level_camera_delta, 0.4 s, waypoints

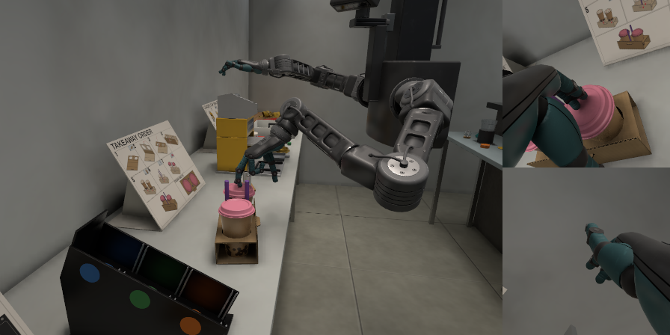R -83 71 1445, -71 70 3, -70 -71 3, 0, tips 54 105 72, 21 103 125, 0 88 123, -14 103 122. L 17 328 934, -4 100 -2, 95 4 29, 96, tips 15 12 123, 24 -105 125, 6 -100 129, -10 -40 66. Camera 1246, 0 30 96, 100 0 0

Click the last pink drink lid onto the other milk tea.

R501501500500500498500t501500501i500501500m500501500r501500500 L510440500502500495500t500500500i500499499m501495497r500500500
